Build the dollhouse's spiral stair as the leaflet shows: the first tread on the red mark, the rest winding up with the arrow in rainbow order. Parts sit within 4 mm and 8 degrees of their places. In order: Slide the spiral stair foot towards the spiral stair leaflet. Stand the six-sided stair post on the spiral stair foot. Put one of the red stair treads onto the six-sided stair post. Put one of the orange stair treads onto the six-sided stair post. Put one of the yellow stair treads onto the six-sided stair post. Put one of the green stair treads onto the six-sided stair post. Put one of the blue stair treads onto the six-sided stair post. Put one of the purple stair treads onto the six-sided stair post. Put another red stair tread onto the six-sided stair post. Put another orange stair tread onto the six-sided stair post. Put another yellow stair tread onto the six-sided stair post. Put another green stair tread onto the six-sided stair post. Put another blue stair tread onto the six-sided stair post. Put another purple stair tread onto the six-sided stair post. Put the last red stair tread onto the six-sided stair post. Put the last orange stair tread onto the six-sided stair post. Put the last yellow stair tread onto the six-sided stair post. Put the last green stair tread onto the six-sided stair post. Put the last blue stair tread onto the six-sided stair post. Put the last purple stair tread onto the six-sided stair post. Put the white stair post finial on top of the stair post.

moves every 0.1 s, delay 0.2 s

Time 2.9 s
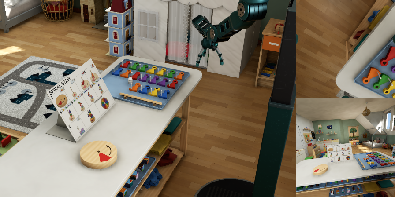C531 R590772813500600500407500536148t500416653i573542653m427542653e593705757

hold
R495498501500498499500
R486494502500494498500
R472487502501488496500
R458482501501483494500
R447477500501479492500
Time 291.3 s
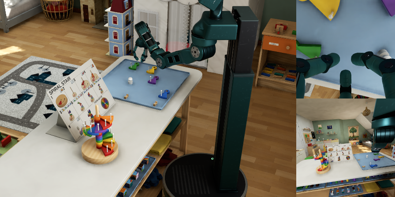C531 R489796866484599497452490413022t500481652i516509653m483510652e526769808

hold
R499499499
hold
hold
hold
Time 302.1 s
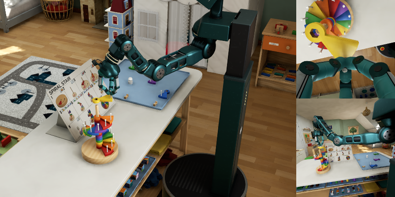C531 R457740666499600501593500536000t500493651i505503652m492505651e508731702

R500508500t499511494i486494491m515489489
R500509500t499511494i486494491m515489489
R500509500t499511494i486494491m515489489
R500510500t499511494i486494492m515489489
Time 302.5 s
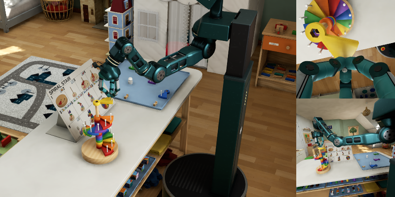C531 R458743666499600501593500536000t500493651i505503652m492505651e509733702

R500511501t499511494i486494492m515489489
R500507501t499511494i486494492m515489489
R500502500t499511494i486494491m515489489
Rt499511494i486494491m515489489
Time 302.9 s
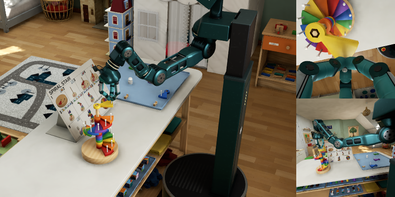C531 R458748666499600501593500536000t500493651i505503652m492505651e509737702

Rt499511494i486494491m515489489
Rt499511494i486494491m515489489
Rt499511494i486494491m515489489
Rt499511494i486494491m515489489
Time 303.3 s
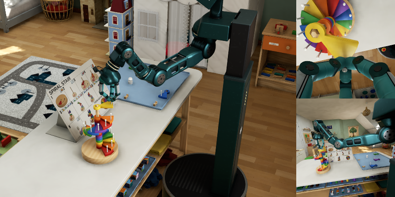C531 R458748666499600501593500536000t500493651i505503652m492505651e509738702

R500501500t499511494i486494491m515489489
R500505500t499511494i486494491m515489489
R500511500500499501500t499511494i486494492m515489489
R499515500t499511494i486494492m515489489
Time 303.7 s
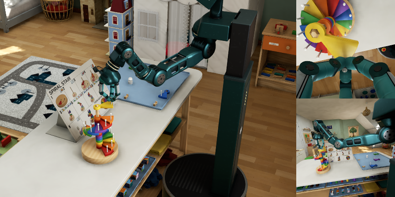C531 R458748666499600501593500536000t500493651i505503652m492505651e509738702

R499517500500500501500t499511494i486494492m515489489
R500517501t499511494i486494491m515488489
R501515501t499511494i486494491m515488489
R501511501t499511494i486494491m515488489
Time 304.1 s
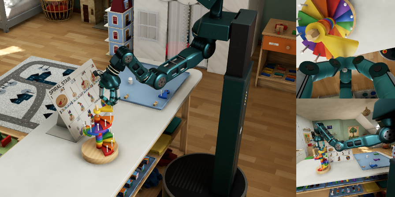C531 R457755666498600501593502537000t500493651i505503652m492505651e510743703

R501508501t499511494i486494491m515488489
R502505500t499511494i486494491m515488489
R502503500t499511494i486494491m515488489
Rt499511494i486494491m515488489
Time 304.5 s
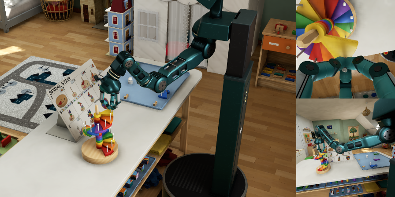C531 R458760666498600501593502537000t500493651i505503652m492505651e511748704

Rt499511494i486494491m515488489
Rt499511494i486494492m515488489
Rt499511494i486494492m515488489
Rt499506497i492497496m509493495
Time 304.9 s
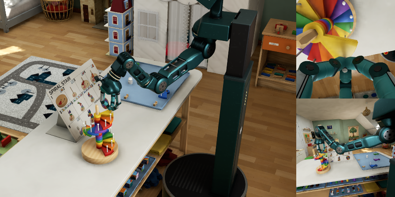C531 R458761666498600501593502537000t500493651i505503652m492505651e511749704

Rt500501500i499500500m501499500
Rt500499500i501500500m499500500
Rt500498499i501501499m499501499
Rt500498499i501501499m499501499
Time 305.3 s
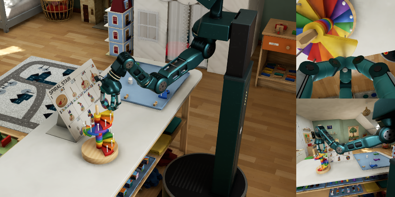C531 R458761666498600501593502537001t500492652i506503653m491505652e511749704

Rt500497499i502501499m498501499
Rt500492501i509505500m493504500
Rt500492501i509505500
Rm495503501
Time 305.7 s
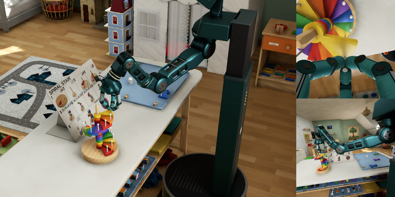C531 R458761666498600501593502536005t500489651i508504652m489506651e511749704

Rt500497501i504502501m499501501
hold
R500499500t500499500
R500497500
R500495500
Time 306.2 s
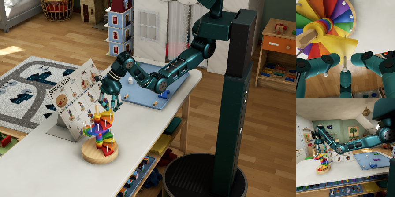C531 R458761666498600501593502536021t500481652i516509652m483510652e511749704

R503489501
R507479502
R508472508501502500500
R506471520502506500500
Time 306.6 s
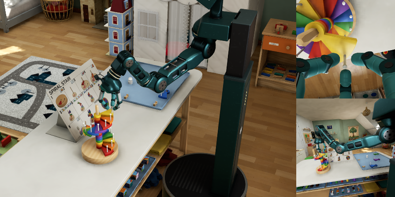C531 R458758666498600501593502536021t500481652i516509652m484509652e511747703

R498477534503510499500
R486485547503515497500
R476492555503519497500
R472497559503520498500
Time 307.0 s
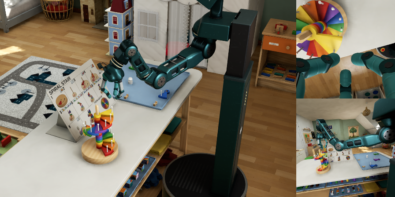C531 R461748672498600503595501531021t500481652i516509652m484509652e509741704

R472501559503520498500
R474503560503520499500
R477504561503520499500
R479506562502520498500
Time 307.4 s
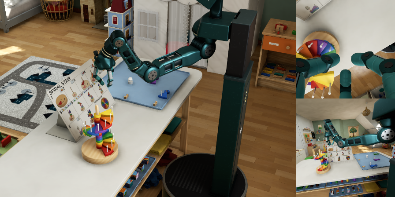C531 R449745700504600507600496499021t500481652i516509652m484509652e500739716

R482508563501520498500
R486509564501521498500
R490510565502521497500
R493510565502521497500
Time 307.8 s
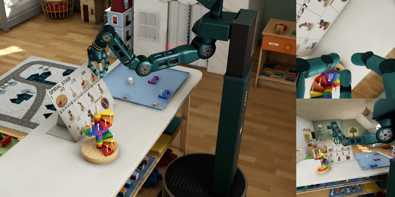C531 R440747727509599508595494469021t500481652i516509652m484509652e493738731

R496510565501522498500
R499511565501522498500
R503512565501522498500
R506512565500523498500
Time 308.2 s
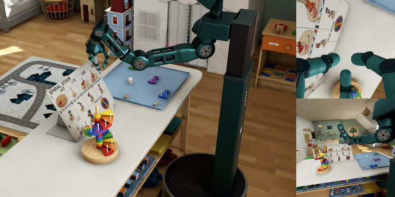C531 R437752755515599505579491440021t500481652i516509652m484509652e489739748

R509513565500524498500
R513513564501523498500
R516515562501523498500
R519516561501524498500
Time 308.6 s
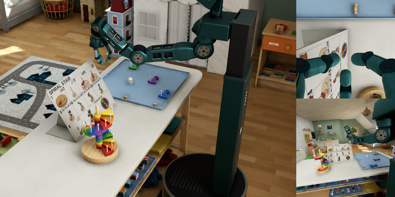C531 R438757780519598499557489419021t500481652i516509652m484509652e489739766

R521517560501523499500
R522519559502522500500
R522521559503520501500
R520521559504517502500
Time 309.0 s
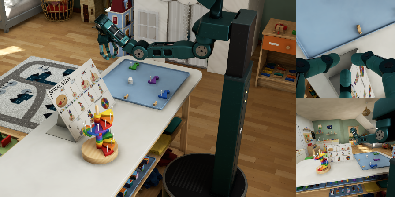C531 R447764811520598492520488403021t500481652i516509652m484509652e492741782

R519523558505515504500
R518525558506513505500
R518526558507511506500
R519527556507509506500
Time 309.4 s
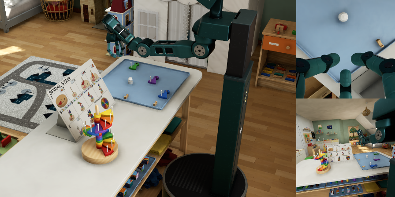C531 R456774837515599492493493400021t500481652i516509652m484509652e499744797

R520529555507508507500
R521530554507507508500
R521531551507506508500
R521533547507505508500
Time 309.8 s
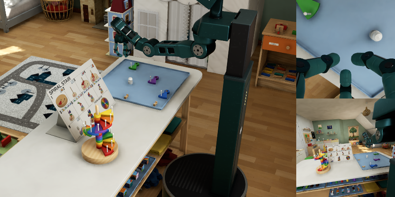C531 R464786862505600500478501402021t500481652i516509652m484509652e507749808

R517533538506504507500
R511531525504502505500
R504525513503501503500
R500517505
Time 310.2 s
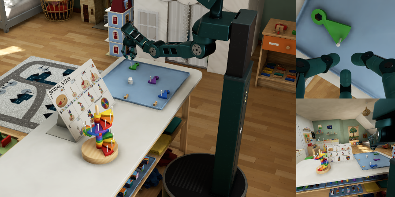C531 R473801883494599508470506405021t500481652i516509652m484509652e517755815

R499509501
hold
R500501500
hold
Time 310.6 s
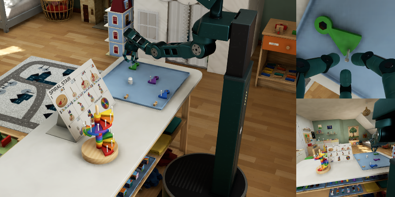C531 R474808886492599511469508405021t500481652i516509652m484509652e518757816

hold
hold
hold
R501500500
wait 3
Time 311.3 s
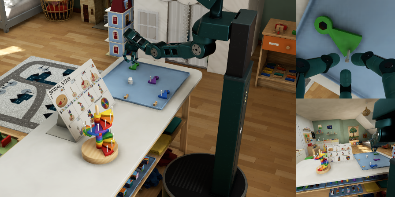C531 R474809887492599511469508405021t500481652i516509652m484509652e518757816

R500509499t500504500i496497500m504497500
R500517499
R500514500t500504500i495497500m505497500
R499506500t500504500i495497500m505497500
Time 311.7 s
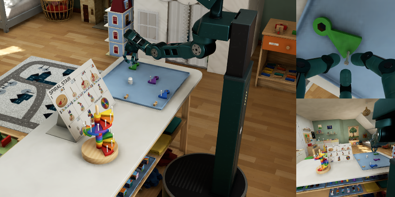C531 R474811886492599511469508405018t500483652i515509653m485509653e518758816

R500501500t500504500i495497500m505497500
R500498500t500504500i495497500m505497500
R500495500t500505500i495497499m505497499
R500489500t500504500i495497499m505497499
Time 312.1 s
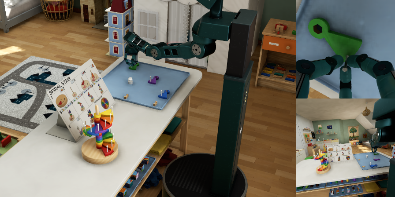C531 R474814886492599511469508405006t500488652i509505653m491505653e519758816

R500480500499500500500t500501500i498499499m502499499
R500470500498500499500t500505497i492495495m508495495
R500462501497500498500t500510494i486492491m514492491
R500461500497500497500t500513492i483490488m517490488
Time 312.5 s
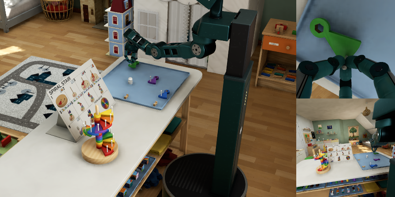C531 R474807886492599510469507405002t500489653i507504653m493504653e518757816

R500469500497500497500t500512493i484491489
R500479499
R500489500m515491490
R500497500499499500500
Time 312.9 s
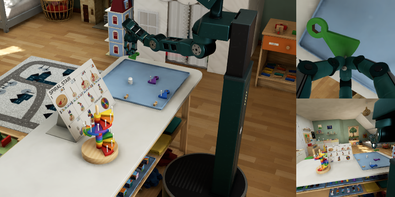C531 R474794887495600507469505405000t500491652i506503652m494503652e516746819

hold
R500500500500500500500
hold
R500497500
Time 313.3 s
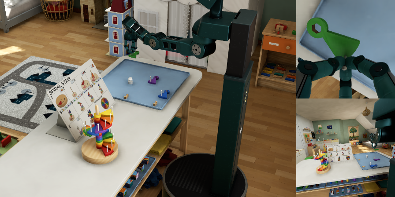C531 R474791886496600505470503405000t500491652i506503652m494503652e516744819

R500492500e500492500
R500486500e500485500
R500481500e500480500
R500478499e500479500
R500473500e500477500
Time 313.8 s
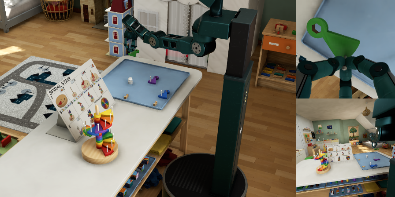C531 R473788887495600505470504405000t500491652i506503652m494503652e516740819

R500474500e500477500
R500478500e500478500
R500480500e500480500
R500483500e500482500
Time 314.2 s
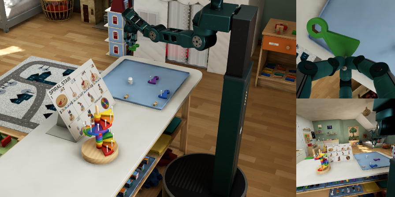C531 R474777886495600505470504405000t500491652i506503652m494503652e516730819

R500482500e500482500
R500483500e500483500
R500483499e500483500
R500481499e500481500
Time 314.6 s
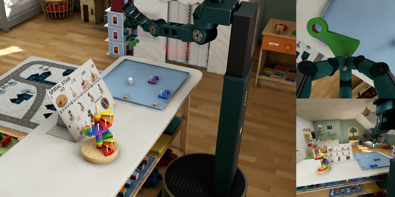C531 R473769887495600505470504405000t500491652i506503652m494503652e516722819

R500479500e500479500
R501479500e500479500
R501478500e500479500
R500478500i486491490m514490490e500478500
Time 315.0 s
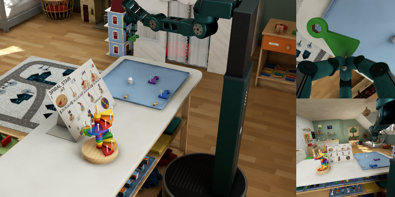C531 R473761886495600505470504405000t500491652i506503652m494503652e516714819

R500479500e500478500
R500478500e500478500
R500478500e500478500
R500481500t500512493i486491490m514490490e500479500
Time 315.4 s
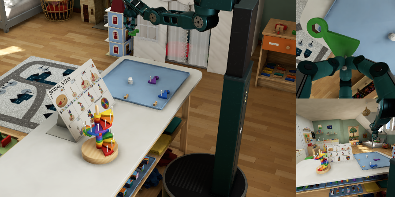C531 R474751886496600505470504405000t500491652i506503652m494503652e516704819

R500485500i486491490m514490490e500482499
R500491499i486490490m514490490e500488499
R500496500i486490490m514490490e500495500
Ri486490490m514490490
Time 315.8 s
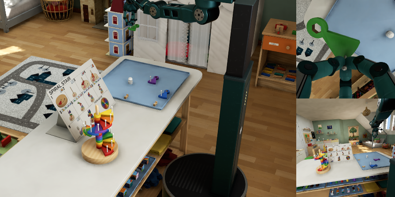C531 R474742887495600505470504405000t500491652i506503652m494503652e516695819

Ri486490490m514490490
Ri486490490m514490490
Ri486490490m514490490
R499499498500501500500i486490490m514490490
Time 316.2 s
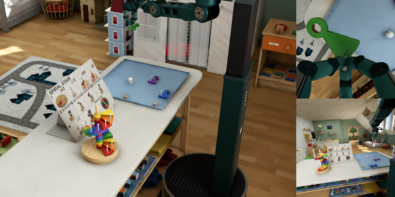C531 R474742887496600505470504405000t500491652i506503652m494503652e516694819

R494499493502504503500i486490490m514490490
R489500486504508507500i486490490m514490490
R482504473506514512500i486490490m514490490
R476506460507520517500i486490490m514490490
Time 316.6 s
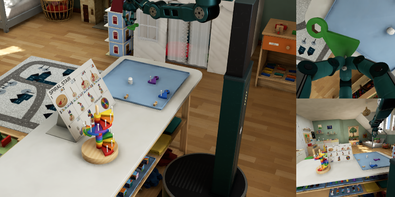C531 R472741885492599508466505406000t500491652i506503652m494503652e515696818

R474508448507524521500i486490490m514490490
R474509440505527525500i486490490m514490490
R477509436502527529500i486490490m514490490
R479508434499526531500i486490490m514490490
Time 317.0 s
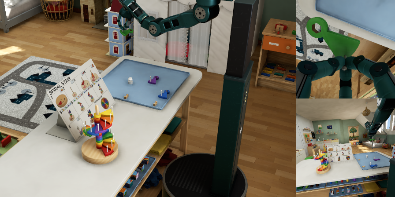C531 R463743870473594521442502419000t500491652i506503652m494503652e515717805

R482505433496524534500i486490490m514490490
R485501433492522537500i486490490m514490490
R488498434487518538500i486490490m514490490
R489496434483515538500i487490490m514490490
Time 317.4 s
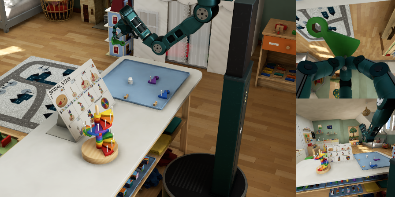C531 R452746838441570539422462450000t500491652i506503652m494503652e519736786

R490495434477513536500i487490490m514489490
R491494433471511531500i487490490m514489490
R490496433467509525500i487490490m514489490
R489497434463507519500i487490490m513489490
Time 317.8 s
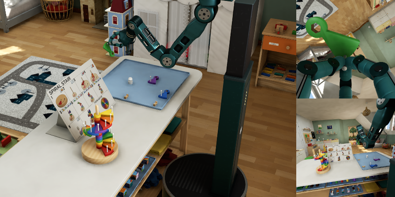C531 R447743809419542540449416485000t500491652i506503652m494503652e530748772

R487499434461507512500i487490490m513489490
R486499434460508505500i487490491m513489490
R485500434460510498500i487490491m513489490
R487501433461512491500i487490491m513489490
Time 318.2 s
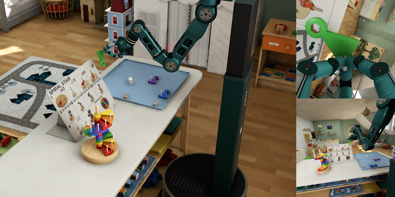C531 R443742784413539531471410532000t500491652i506503652m494503652e533751765

R490501433463514485500i487490490m513489490
R493500433466517482500i487490490m513489490
R495499432470520480500i487490490m513489490
R497497431473523480500i487490491m513489490
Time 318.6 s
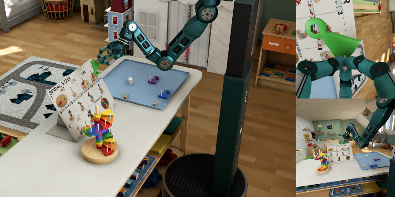C531 R439743751427566517476452584000t500491652i506503652m494503652e523745758

R499495431476525480500i487490491m513489490
R501493431478527480500i487490491m513489490
R504492430481528480500i487490490m513489490
R506492431485529479500i487490490m513489490
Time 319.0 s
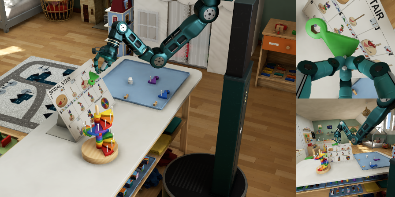C531 R439743721456589509502491600000t500491652i506503652m494503652e513735746

R507492435489528479500i487490490m513489490
R507493441492525481500i487490491m513489490
R506496457495518487500i487490491m513489490
R504499475497511492500i487490491m513489490
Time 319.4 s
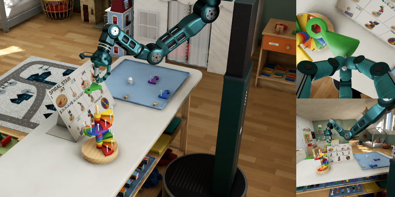C531 R442740696485599503538503592000t500491652i506503652m494503652e507722731

R501500489498506496500i487489491m513489491
R500500497i487489491m513489491
R500500500500500501500i487489491m513489491
Ri487489490m513489490
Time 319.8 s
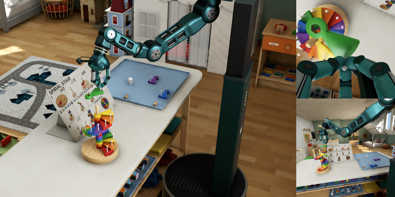C531 R444740682500600499556500583000t500491652i506503652m494503652e505715724

Ri487489490m513489490
R505500495i487489490m513489490
R513500489501501500500t500513493i487489490m513489490
R518500484502501499500i487489491m513489490
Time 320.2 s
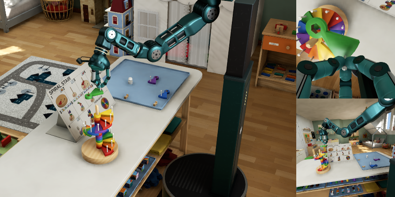C531 R445740682499600500556501583000t500491652i506503652m494503652e505715723

R520501482i487489491m513489490
R518501484501500500500i487489490m513489490
R513502490i487489490m513489490
R507503495i487489490m513489490
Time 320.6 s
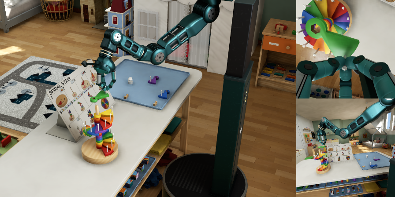C531 R452740675500600501556499583000t500491652i506503652m494503652e509717719

R502506499i487489490m513489490
R500507500i487489490m513489490
R500508500i487489490m513489490
R500508500i487489490m513489490
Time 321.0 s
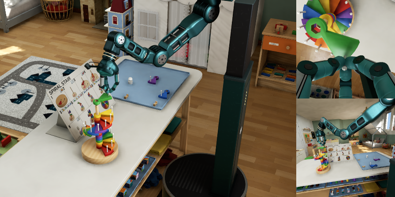C531 R455742673500600502556499583000t500491652i506503652m494503652e511719718

R500508500i487489490m513489490
R500510500i487489490m513489490
R500511500i487489490m513489490
R500508500i487489490m513488490
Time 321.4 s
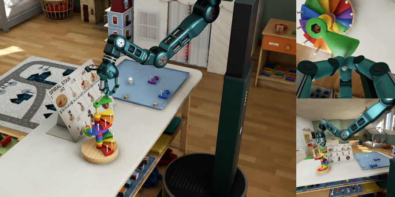C531 R455746673500600502556499583000t500491652i506503652m494503652e512721718

Ri487489490m513488490
Ri487489490m513488490
Ri487489490m513488490
Ri487489490m513488490
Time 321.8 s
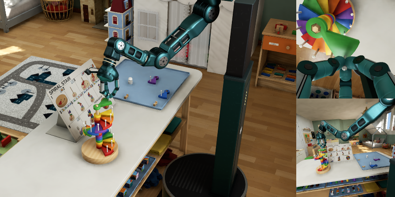C531 R455748673500600502556499583000t500491652i506503652m494503652e513722719

Ri487489490m513488490
Ri487489490m513488490
R500502500i487489490m513488490
R499504500499500501500i487489490m513488490
R499508500498499502500i487489490m513488490
